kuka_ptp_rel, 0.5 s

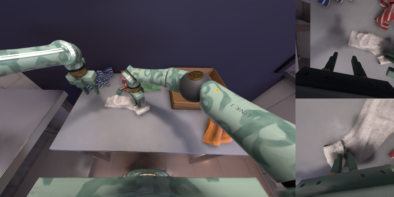R joints 88 -13 -109 44 -111 95 -95, 503 59 830, -13 -8 -99, 82 55 -15, 18. L joints 106 53 -106 99 122 -96 74, 500 294 948, -1 0 -100, 0 -100 0, 44. Torso joints 310. Base. Head 0 52. Camera 152 0 1338, 62 0 -79, 0 -100 0

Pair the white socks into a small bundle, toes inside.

R: PTP_REL {A1 1.54, A2 3.17, A3 1.27, A4 7.27, A5 -1.69, A6 -3.72, A7 5.84}
R: GRIP(25.7)
